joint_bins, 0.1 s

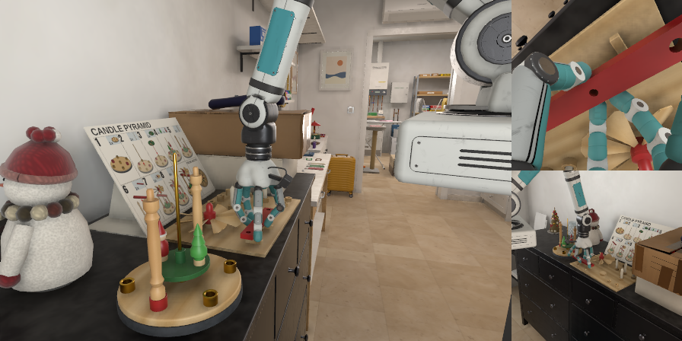R joints -4 37 124 -1 19 -8, 474 29 1010, 1 0 -100, 98 21 1, 26, tips 0 -22 146, 102 -33 137, 11 17 146, -11 17 146, -96 -31 142. Torso joints 899. Base. Camera 113 638 1291, 50 -84 -22, -86 -52 0

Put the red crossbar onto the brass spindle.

122 119 129 129 138 131 18 128 128 128 128 128 128 128 128 128 128 128 128 128 128 128 128 128 128 128
